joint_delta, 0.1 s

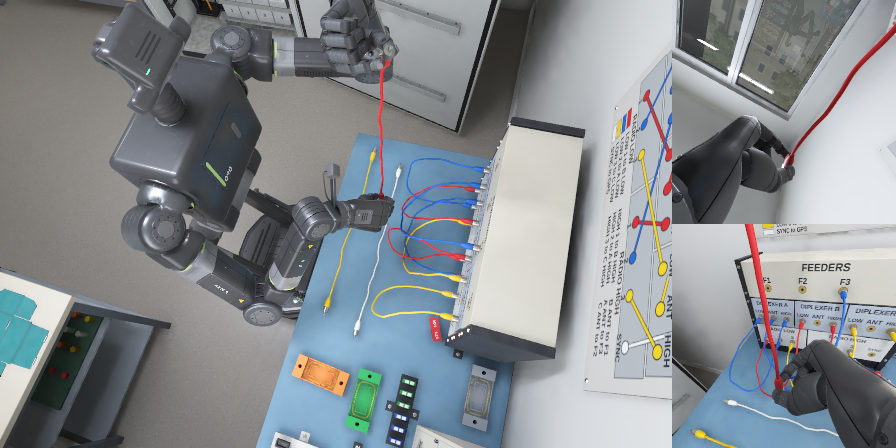R joints 31 12 -35 126 27 -89 68, 412 31 229, 0 64 -77, 100 0 0, 2, tips 15 35 125, 15 62 125, 6 44 74, -10 40 66, -22 39 60. L joints 76 19 -16 114 75 -52 -91, 424 33 710, 79 -45 42, 50 87 0, 2, tips 14 -35 124, 16 -60 126, 6 -45 64, -10 -43 57, -22 -42 52. Torso joints 387. Base. Camera 529 -346 1150, -21 29 -93, 95 29 -12

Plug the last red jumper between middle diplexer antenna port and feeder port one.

R500500500500500500500498t500503499i500496500m500500500r500500500l500500500 L500500500500500500500498t501493498i501507498m500500500r500499499l500500500 B500500500
